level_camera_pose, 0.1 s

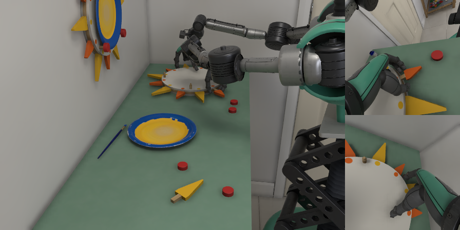R 50 568 1564, 16 98 -12, -74 20 65, 96, tips 15 -12 123, 23 96 127, 6 106 125, -10 40 66, -22 39 60. L 161 582 1343, 1 100 -2, -88 0 -48, 40, tips 15 -19 124, 25 -75 125, 7 -73 125, -10 -41 62, -22 -40 57. Base. Camera 603, -1 46 89, 100 3 0
R512642641516598488426520565096t500500500i500500500m500500500r500500500l500500500 L540645586501600498412500452040t500500500i500500500m500500500r500500500l500500500 B500500500

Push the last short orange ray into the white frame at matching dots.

Ri500506498l500500499 L541645585501600498411500454039i499501500r500500502l500500501
